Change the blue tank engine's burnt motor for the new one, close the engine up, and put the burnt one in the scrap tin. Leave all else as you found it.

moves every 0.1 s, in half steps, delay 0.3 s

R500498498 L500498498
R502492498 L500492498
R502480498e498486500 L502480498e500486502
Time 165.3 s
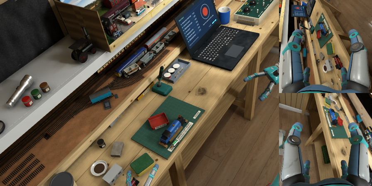C543 R581732475415549478480510598126t500427623i572500623m500572623r428500623e666763464 L463714364521552583584534457126t500573623i573500623m500427623r427500623e460740272

R502466498e498470498 L502464498e502472502
R502454498e498458498 L502452498e504460503
R502446498e498450500 L502446498e501454504
R500444500e500448502 L502444500e501452504
R500450500e500454500 L500452500e502456502
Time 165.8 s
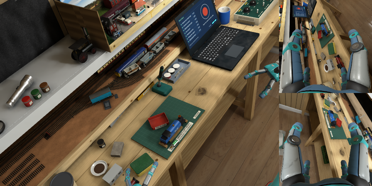C543 R582724474415549478480510598126t500427623i572500623m500572623r428500623e666757464 L463706364521552583584534457126t500573623i573500623m500427623r427500623e460734272

R500454498e500458498 L500456498e502460500
R500456498e500458498 L500456498e502460498
R500456500e500460498 L502456500e502460500
R500458500e500460498 L502456500e502460500
R500458500e502460498 L500458500e502460500
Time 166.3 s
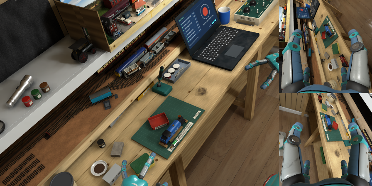C543 R582712474415549478480510598126t500427623i572500623m500572623r428500623e666744464 L463695364521552583584534457126t500573623i573500623m500427623r427500623e461722273

R500464498e503464496 L500466500e502466498
R500476498e503476493 L500478500e503476496
hold
R502498500
hold
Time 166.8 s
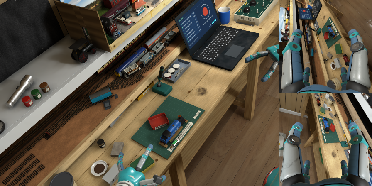C543 R581703474415548478480510598126t500427623i572500623m500572623r428500623e666734463 L463686364521552583584534457126t500573623i573500623m500427623r427500623e462712273

hold
hold
B502500503
B508500513
B517500530
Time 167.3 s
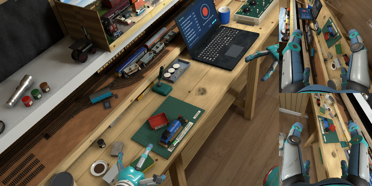C543 R581703475415549478480510598126t500427623i572500623m500572623r428500623e666734463 L463686364521552583584534457126t500573623i573500623m500427623r427500623e462712273

R494500501 L496498499 B526501547
B533502561
L498498498 B538503568
R498498500 B539505566
B537506558
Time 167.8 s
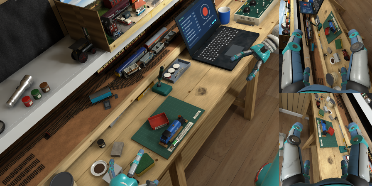C543 R557703479419548468469510595126t500427623i572500623m500572623r428500623e642734478 L453686355511552585588534468126t500573623i573500623m500427623r427500623e463712265

B532507542
L502498500 B524509520
R506496501 B514510500
R510494500 L506496501
R513494498
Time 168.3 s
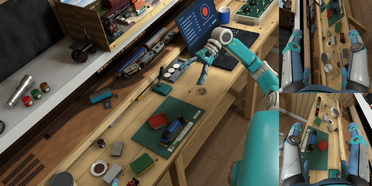C543 R508704480429549449446510584126t500427623i572500623m500572623r428500623e594734499 L439686334490552585594534490126t500573623i573500623m500427623r427500623e471712248

hold
hold
hold
L502496500
hold
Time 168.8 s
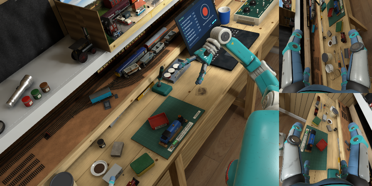C543 R513703481428549451449510585126t500427623i572500623m500572623r428500623e597734498 L438686337492552585593534488126t500573623i573500623m500427623r427500623e468712251

hold
hold
R497508495482516478500t500507500i493500500m500493500r507500500 B500500500
R494518491464534454500t500512500i488500500m500488500r512500500
R494520489457542447500t500511500i489500500m500489500r511500500
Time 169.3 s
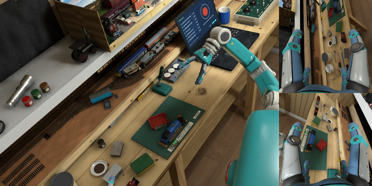C543 R513703481428549451449510585126t500427623i572500623m500572623r428500623e597734498 L439686337492552585593534488126t500573623i573500623m500427623r427500623e468712251

R488520490457544447500t500509499i490500499m500490499r510500499
R485522491459548447500t500506500i490500500m500490500r510500500
R490520490461550450500t500505500i489500500m500489500r511500500
R494518489463552450500t500505500i488500500m500488500r512500500
R492520488465554451500t500506500i489500500m500489500r511500500
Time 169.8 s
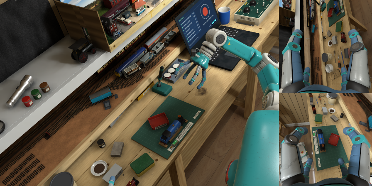C543 R510710479436563457498555583102t500442623i557500623m500557623r443500623e601722501 L439686338492552585593534488126t500573623i573500623m500427623r427500623e468712251

R488522490466556453500t500508500i489500500m500489500r511500500
R490520490468558455500t500508500i488500500m500488500r512500500
R490520488472560456500t500509500i488500500m500488500r512500500
R490520488474562456500t500508500i488500500m500488500r512500500
R488520488473564458500t500510500i487500500m500487500r513500500
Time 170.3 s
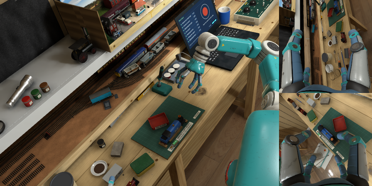C543 R507716477447577464561564547076t500452623i541500623m500541623r459500623e601707502 L439686337492552585593534488126t500573623i573500623m500427623r427500623e468712251

R490522490475566459500t500512500i487500500m500487500r513500500
R490524488479568461500t500512500i487500500m500487500r513500500
R490522488481568462500t500513500i494500500m500494500r506500500
R490524488482570464500t500513499i493500499m500493499r506500499
R488524490484572464500t500513499r504500499
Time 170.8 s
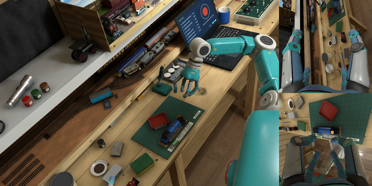C543 R505723474460588473591538485043t500467623i523500624m500523624r477500624e593701503 L439686337492552585593534488126t500573623i573500623m500427623r427500623e468712251

R488526490488574467500t500508496i484500493m500484493r516500493
R490526490490574470500t500502500i498500500m500498500r502500500
R490526488491576470500t500505498i492500496m500492496r508500496
R490528488495576471500t500516493i481500488m500481488r518500488
R490528490497576473500t500500501i503500501m500503501r498500501
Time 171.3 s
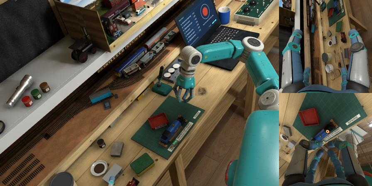C543 R502731472474595483567505426016t500482621i511500620m500511620r489500620e581702504 L439686337492552585593534488126t500573623i573500623m500427623r427500623e468712251

R490530490499578475500t500505498i493500496m500492496r508500496
R490530490502578478500t500493505i511500506m500510505r490500506
R490530488504578478500t500496503i508500504
R490530488506576481500i509500504r491500504
R492526490507568483500
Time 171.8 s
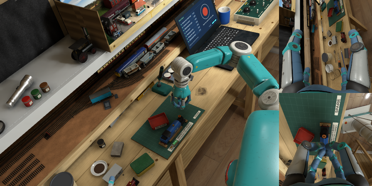C543 R499740469491599495494494400010t500487621i510500620m500510621r491500620e568704502 L439686337492552585593534488126t500573623i573500623m500427623r427500623e468712251

R497514495506542491500
R498502498502516498500
R502498498
hold
R502498500
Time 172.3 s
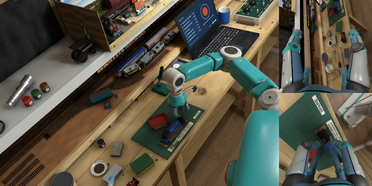C543 R497745468500600500455500411020t500484623i516500623m500517623r484500623e560706500 L439686337492552585593534488126t500573623i573500623m500427623r427500623e468712251

hold
R502496500
hold
hold
R502496500
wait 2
R501504506
R498514512
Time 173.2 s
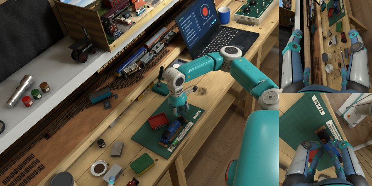C543 R497745468500600500455500411020t500484623i517500623m500517623r484500623e560706500 L439686337492552585593534488126t500573623i573500623m500427623r427500623e468712251

R499524508
R500532502
R500532498
R502528498
R502516498
hold
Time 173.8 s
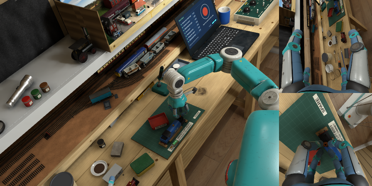C543 R497751470500600500455500411020t500484623i517500623m500517623r484500623e561710500 L439686337492552585593534488126t500573623i573500623m500427623r427500623e468712251

hold
hold
hold
hold
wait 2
R500496500t500505500i495500500m500495500r505500500
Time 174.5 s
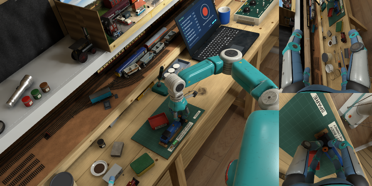C543 R497755470500600500455500411020t500484623i517500623m500517623r484500623e561711500 L439686337492552585593534488126t500573623i573500623m500427623r427500623e468712251

hold
R500496500t500505500m500494500
Rt500505500i495500500m500494500r505500500
Rt500501500i495500500m500494500r505500500
R502498498500492500500t500503498i497500498m500496497r503500498
R502498498500454500500t500506496i492500495m500491494r508500495
R502498500500412500500t500510494i488500492m500487491r513500492
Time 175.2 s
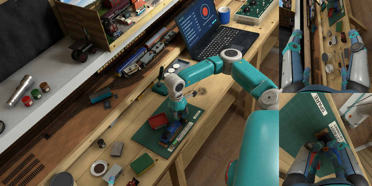C543 R497754470500600500455500411011t500488624i512500624m500512624r488500624e561710500 L439686337492552585593534488126t500573623i573500623m500427623r427500623e468712251

R500496500500392500500i488500493
R502496500500388500500
R502496498500388500500t500508496r512500493
R502496498500388500500
R502496500500386502500
